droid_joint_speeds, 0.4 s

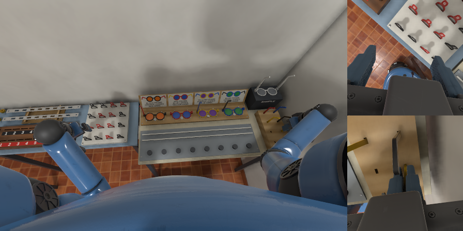R joints 56 24 74 6 -94 -56, 393 -629 82, 13 1 -99, 1 -100 0, 9. L joints 33 -8 137 0 -106 -1, 369 399 211, 32 20 -93, 53 -85 0, 94. Torso joints 755. Base. Camera 94 -4 856, 47 -3 -88, -6 -100 0

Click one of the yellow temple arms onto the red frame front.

[0.00, 0.00, 0.04, 0.00, -0.04, 0.00, 1.00, 0.00, 0.00, 0.00, 0.00, 0.00, 0.00, 0.00, 0.000, 0.000, 0.000, 0.000]
